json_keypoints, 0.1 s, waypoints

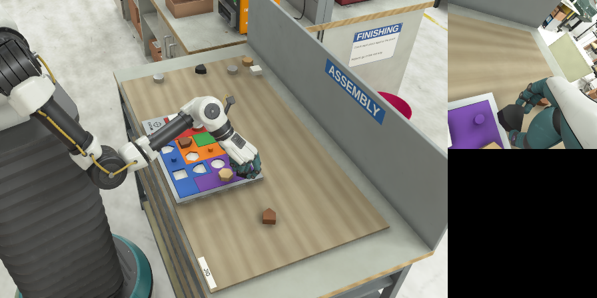R 478 -432 85, 0 0 -100, 45 -89 0, 35, tips 14 21 124, 25 73 126, 6 69 125, -10 42 56, -22 42 51. Base. Camera -110 -1138 1021, 43 59 -68, 81 -59 0
{"arm": {"points": [477.9, -431.1, 205.3, 465.1, -407.2, 85.3, 490.0, -456.1, 85.4], "thumb": [14.4, 21.5, 124.2], "index": [24.8, 73.3, 125.5], "middle": [6.0, 69.3, 124.8], "ring": [-10.5, 42.5, 56.1], "little": [-22.0, 42.0, 51.2]}, "base": [0.0, 0.0, 0.000]}

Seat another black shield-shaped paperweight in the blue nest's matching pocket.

{"arm": {"points": [465.3, -407.3, 205.8, 449.6, -395.4, 85.7, 481.6, -418.7, 85.8], "thumb": [16.9, 32.5, 122.2], "index": [22.8, 63.9, 123.5], "middle": [6.5, 68.4, 124.4], "ring": [-9.8, 42.0, 56.3], "little": [-21.6, 41.9, 51.2]}, "base": [-0.4, 0.0, 0.000]}
